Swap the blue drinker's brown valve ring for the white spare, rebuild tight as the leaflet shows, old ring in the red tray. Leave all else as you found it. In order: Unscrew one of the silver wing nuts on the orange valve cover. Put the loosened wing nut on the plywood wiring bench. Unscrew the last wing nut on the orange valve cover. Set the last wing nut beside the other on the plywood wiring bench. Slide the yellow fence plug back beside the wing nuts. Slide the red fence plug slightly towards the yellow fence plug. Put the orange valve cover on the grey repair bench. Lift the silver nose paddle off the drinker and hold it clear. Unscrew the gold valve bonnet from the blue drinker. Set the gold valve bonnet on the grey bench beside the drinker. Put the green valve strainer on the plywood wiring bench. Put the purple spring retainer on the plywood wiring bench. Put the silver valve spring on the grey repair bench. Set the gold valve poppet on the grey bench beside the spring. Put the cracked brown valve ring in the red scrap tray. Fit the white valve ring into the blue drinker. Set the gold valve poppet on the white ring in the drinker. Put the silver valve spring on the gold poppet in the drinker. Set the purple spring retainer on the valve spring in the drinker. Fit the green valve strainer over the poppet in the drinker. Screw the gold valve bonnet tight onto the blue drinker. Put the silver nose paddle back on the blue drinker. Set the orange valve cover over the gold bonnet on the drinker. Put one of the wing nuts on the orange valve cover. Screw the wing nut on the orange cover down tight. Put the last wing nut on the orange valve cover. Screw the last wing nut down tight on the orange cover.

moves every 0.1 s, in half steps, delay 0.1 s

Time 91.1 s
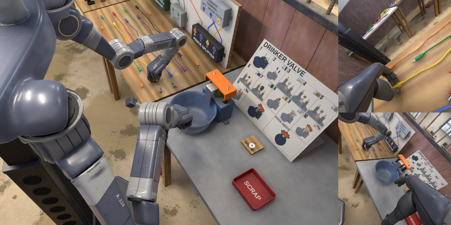C551 R503689386500600500553500585096t515488623i524605624m506606625r490540566l478539560e483662289 L483743502501600498588500547008t516465625i523442625m506442625r490457556l478458551e450677468

Le521500478
Le524498477
L498498499e523496479
Le523496479
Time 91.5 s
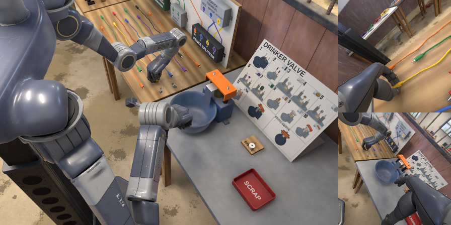C551 R503689386500600500553500585096t515488623i524605624m506606625r490540566l478539560e483662289 L483743502502600498588500548008t516465625i523442625m506442625r490457556l478458551e453677464

Le522494481
Le524492482
Le524490482
Le525490484
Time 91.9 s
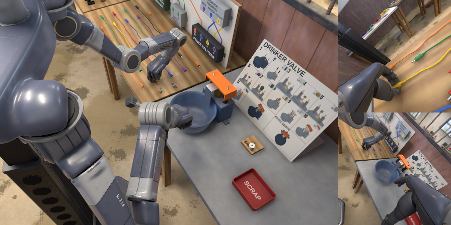C551 R503689386500600500553500585096t515488623i524605624m506606625r490540566l478539560e483662289 L483743503502600498588500547008t516465625i523442625m506442625r490457556l478458551e458676460

Le525486484
Le527484485
Le527484487
Le526484489
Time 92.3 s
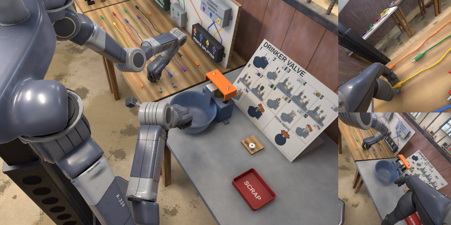C551 R503689386500600500553500585096t515488623i524605624m506606625r490540566l478539560e483662289 L483743503502600498588500548008t516465625i523442625m506442625r490457556l478458551e464674456

Le525480490
Le525478490
Le526478493
Lt501487496m500505498e526476495
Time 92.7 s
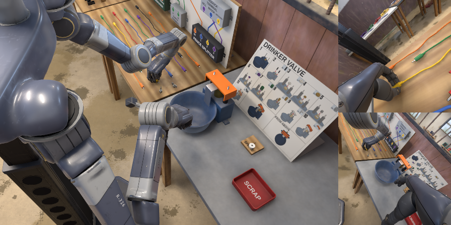C551 R503689386500600500553500585096t515488623i524605624m506606625r490540566l478539560e483662289 L483743503502600498588500547008t516465625i523442625m506442625r490457556l478458551e469670453

Lt500491497i500505498m500504498e525476497
Lt500497499i500502499m500501499
Lt500501500i500499500m500499500
Lt500502500i499497500m500498500
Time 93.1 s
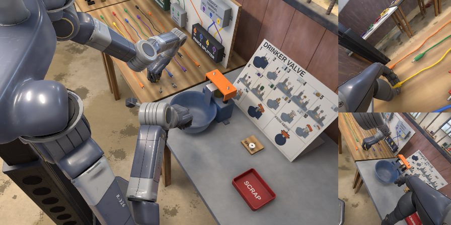C551 R503689386500600500553500585096t515488623i524605624m506606625r490540566l478539560e483662289 L483743503502600498588500547008t515465625i524442625m506442625r490457556l478458551e473666452

Lt500503500i499496500m500497500
L498498499t500504500i500496500m500496500
Lt500508499i500493500m500492500r500502503l500501504
Li501495500r500501503l500501503
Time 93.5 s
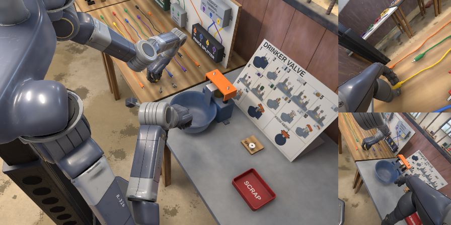C551 R503689386500600500553500585096t515488623i524605624m506606625r490540566l478539560e483662289 L483743503501600498588500547015t515469625i523438625m506439625r490457556l478458551e473666452

Lt500504499r500502506l501502506
Lt500501500l500500503
Ll500500503
Lr500500502l500500502
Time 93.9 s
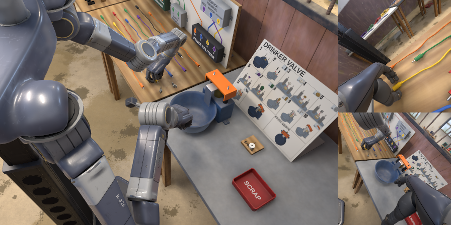C551 R503689386500600500553500585096t515488623i524605624m506606625r490540566l478539560e483662289 L483743503501600498588500548027t515475624i524433625m506432625r490459562l478460556e473666452

Lr500500502
L498496499r500500502
Lr500500502l501500501
L498494499
L496490499
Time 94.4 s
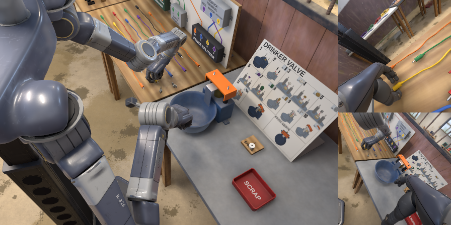C551 R503689386500600500553500585096t515488623i524605624m506606625r490540566l478539560e483662289 L483742503501600498588500548027t515474624i524433625m506432625r490459565l479460558e473666452

L498484499r500501501l500501501
L498482499
L498480499
L498482499500504500500
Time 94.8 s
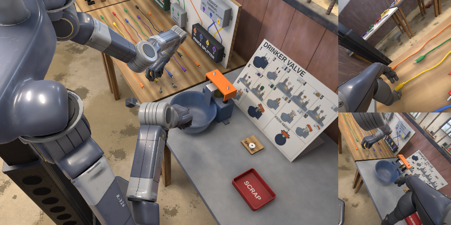C551 R503689386500600500553500585096t515488623i524605624m506606625r490540566l478539560e483662289 L483739503501600498588500548027t515474624i524433625m506432625r490460566l479461559e474666451

L499486508500518500500
L499492519500536500500
L499494525500550500500
L499492530500558500500e493512480
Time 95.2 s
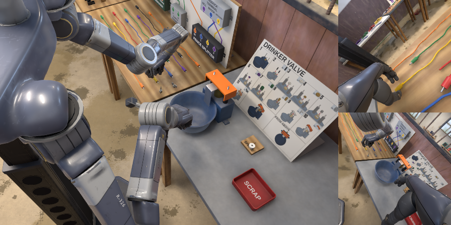C551 R503689386500600500553500585096t515488623i524605624m506606625r490540566l478539560e483662289 L483737505501600497595500530027t515474624i524433625m506432625r490460566l478461560e474667449

L500492534500564500500e489516474
L499492536502570501500e479524470
L499492536502576501500
L500492539500578500500
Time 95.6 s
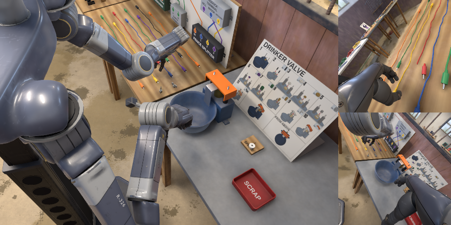C551 R503689386500600500553500585096t515488623i524605624m506606625r490540566l478539560e483662289 L483735513500600498598500480027t515474624i524433625m506432625r490460566l478461560e471671443

L499494540500582500500
L500492543500586500500
L499492542500586500500
L499494542500586500500
